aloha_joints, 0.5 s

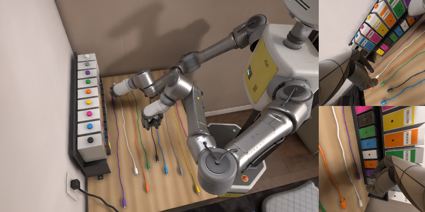R joints 47 11 -45 76 -5 -72 7, 790 -69 82, 39 -55 -74, 82 58 0, 11, tips 15 31 134, 17 70 135, 7 47 81, -11 44 71. L joints 71 58 -76 132 47 -105 96, 579 216 196, -7 25 -96, -97 -26 0, 11, tips 15 -31 134, 17 -70 136, 7 -47 81, -11 -43 71. Torso joints 645. Base. Camera 568 691 966, -2 -61 -79, -100 -3 4
[1.248, 1.014, -1.324, 2.305, 0.826, -1.828, 1.676, 0.11, 0.015, -0.031, 0.134, 0.017, -0.070, 0.136, 0.007, -0.047, 0.081, -0.011, -0.043, 0.071, 0.825, 0.195, -0.786, 1.318, -0.094, -1.250, 0.128, 0.11, 0.015, 0.031, 0.134, 0.017, 0.070, 0.135, 0.007, 0.047, 0.081, -0.011, 0.044, 0.071, 0.645, 0.000, 0.000, 0.000]

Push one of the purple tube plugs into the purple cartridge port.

[1.248, 1.014, -1.324, 2.305, 0.827, -1.828, 1.676, 0.11, 0.015, -0.031, 0.134, 0.017, -0.070, 0.136, 0.007, -0.047, 0.080, -0.011, -0.043, 0.071, 0.885, 0.075, -0.912, 0.945, -0.332, -1.168, 0.329, 0.11, 0.015, 0.031, 0.134, 0.016, 0.070, 0.135, 0.007, 0.047, 0.081, -0.011, 0.044, 0.072, 0.644, 0.000, 0.000, 0.000]
